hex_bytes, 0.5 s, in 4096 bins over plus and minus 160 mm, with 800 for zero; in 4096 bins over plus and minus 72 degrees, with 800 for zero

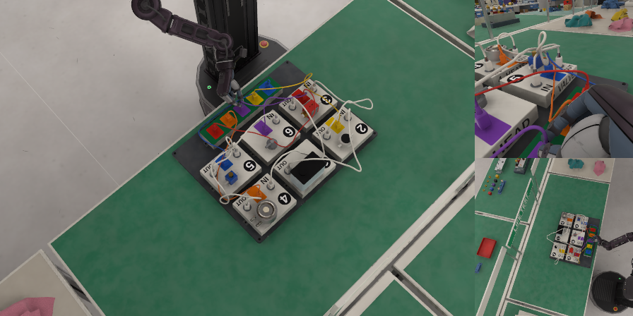R -67 1409 892, 56 73 -39, -57 0 -82, 0, tips 13 33 104, 16 47 105, 6 37 55, -8 33 50, -18 33 45. Base. Camera 1486, -5 90 44, 100 5 0

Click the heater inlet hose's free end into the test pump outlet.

7AF7ED84F800800800FFF7ED7E58057F082A80D8018038017F48147ED7FF80D7F3800800800
